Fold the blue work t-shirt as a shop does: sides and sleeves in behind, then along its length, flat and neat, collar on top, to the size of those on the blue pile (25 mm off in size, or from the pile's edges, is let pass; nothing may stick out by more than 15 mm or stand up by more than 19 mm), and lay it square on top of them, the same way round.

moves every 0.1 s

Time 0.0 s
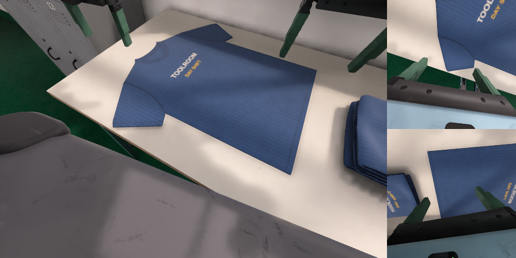C560 R558545313500600500407500536110e604523261 L447553347500600500593500464110e388531309 E521560

hold
E490500
E465499
E432497
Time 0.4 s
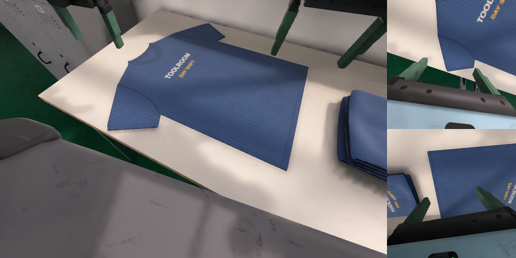C560 R552545317500600500404500528110e602523268 L439553342500600500596500471110e382531300 E517560

E400495
E381495
E379495
E396496
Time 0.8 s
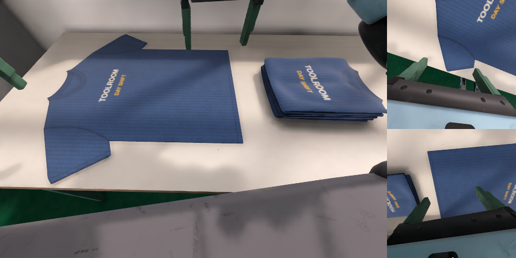C559 R512545330500600500401500486110e578523307 L399553307500600500599500513110e365531245 E492559

E428497
hold
hold
hold
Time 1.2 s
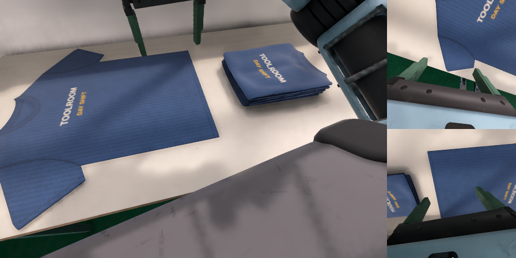C558 R488545330500600500407500462110e557523323 L384554279500600500593500537110e366532211 E478558

hold
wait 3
B499501499
B498505498
B496511496
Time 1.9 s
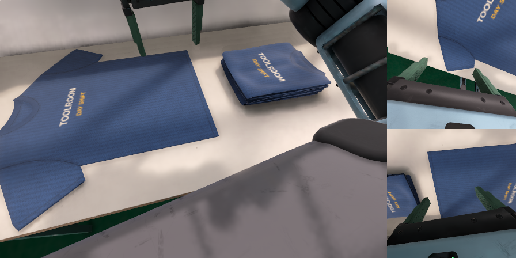C558 R487545330500600500407500462110e557523324 L383553279499600500593500537110e366532210 E478558

B494516493
B492521491
B490526489
B489529488
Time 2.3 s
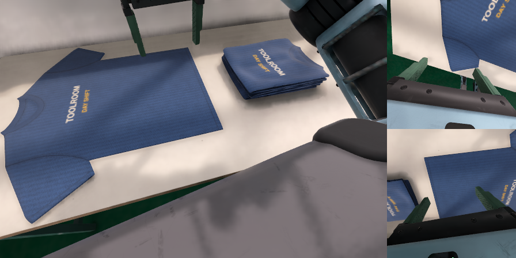C558 R487545330500600500407500462110e557523325 L383553279500600500593500537110e367532211 E478558

B488532486
B487534485
B486536484
B486537484
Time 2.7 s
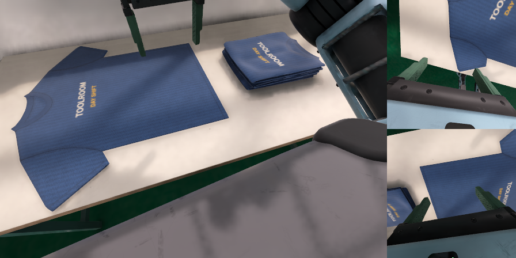C558 R488545330500600500407500462110e558523325 L383553279500600500593500537110e367532211 E478558

B486537484
B486536485
B487534486
B488532486
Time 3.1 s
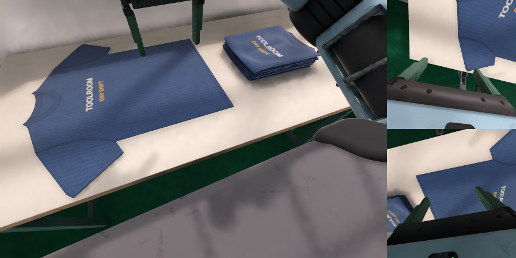C558 R488545330500600500407500462110e557523324 L383554279500600500593500537110e366532211 E478558

B489529487
B490525489
B492520492
B494516494
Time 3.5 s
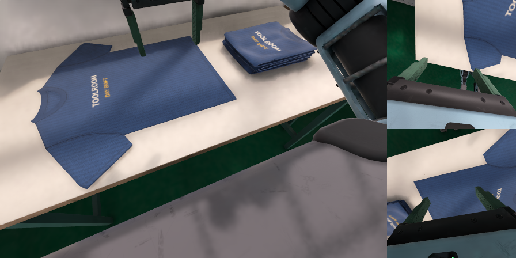C558 R488545330500600500407500462110e558523325 L383554279500600500593500537110e367532211 E478558

B496511495
hold
hold
hold
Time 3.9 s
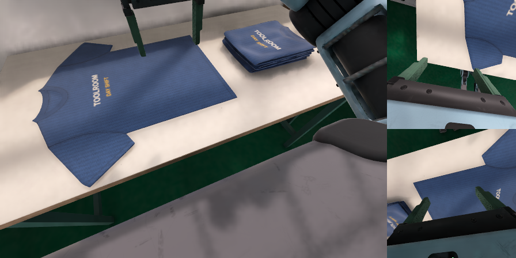C558 R488545330500600500407500462110e557523324 L383554279500600500593500537110e366532211 E478558

hold
hold
hold
hold
hold
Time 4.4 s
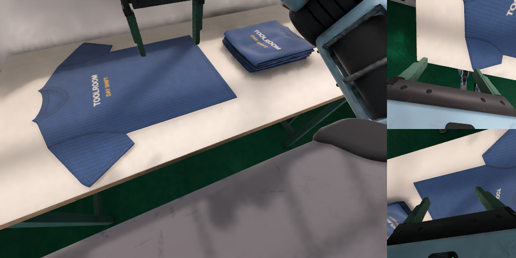C558 R488545330500600500407500462110e557523324 L383554279500600500593500537110e366532210 E478558

E510497
E534491
E562483
E580478
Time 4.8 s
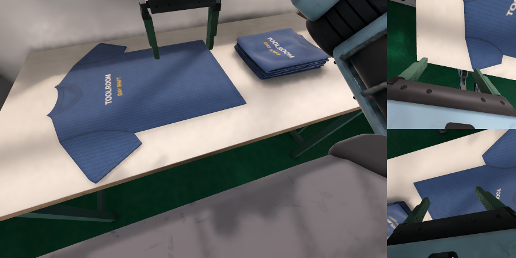C556 R499546330500600500404500473110e567524316 L389554291500600500596500526110e364532225 E484556

E575479
E551486
hold
hold
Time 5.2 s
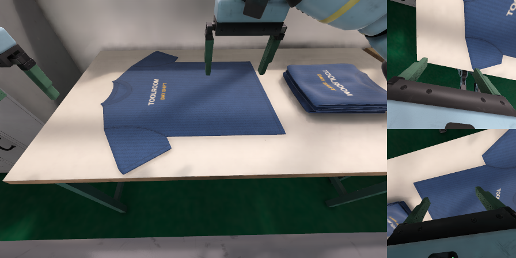C552 R524547326500600500400500499110e587525295 L409555317500600500600500501110e367534259 E499552

hold
hold
hold
hold
R504503502500508500500e506494497 L501502503500497500500
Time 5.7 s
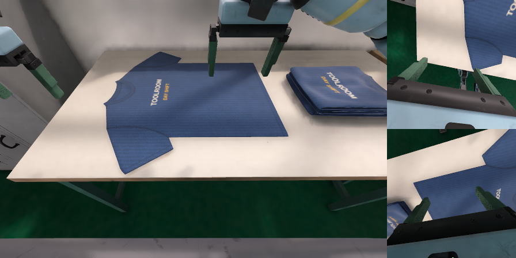C552 R525548326500600500400500501110e587525294 L410556318500600500600500500110e368534261 E500552

R508505504500516500496e512485493 L502504505500493500496
R510506505500520500500e514482491 L503506506500492500500e501497502
R509506504500520500500e512482491 L503506506500493500497e501495501
R509505504500520501500e511482491 L502503506500493499500e501494501
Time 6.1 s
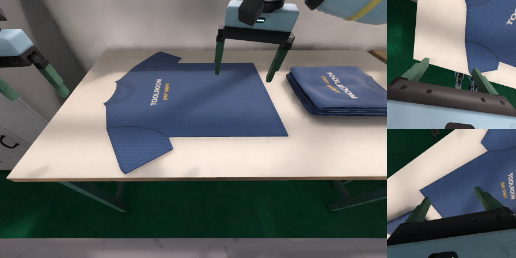C552 R529550328500600500404500530106e592518291 L411558320500600500599500511103e368532262 E500552

R509506504500519501495e509488493 L502505506500493499500e501496502
R510506505500519500500e507496496 L502505506500493500500e501497502
R509506505500519500500e507501497 L502505506500493500496e501496503
R509506505500520500500 L502505506500493500500e502496502
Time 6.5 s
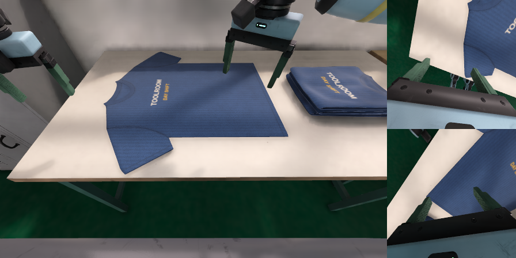C552 R533553330500600500417500556101e596516288 L411560323500600500598500522099e369531262 E500552

R509506504500520500496 L503505506500493500500e502497502
R509505505500519500500 L503505507500493500500
R509507505500519500500 L502505506500493500495
R509507505500519500500 L502505506500493500500
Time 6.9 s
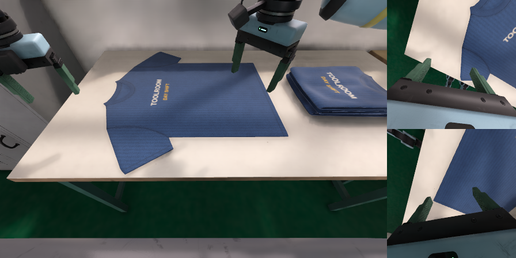C552 R537556332500600500437500578097e598517288 L412562325500600500595500532094e370530264 E500552

R509506504500519500496 L502505506500493500500
R510506504500519500500 L502505506500493500500
R509506504500519500500 L503505506500493500496
R509506504500519500500 L503505506500493500500
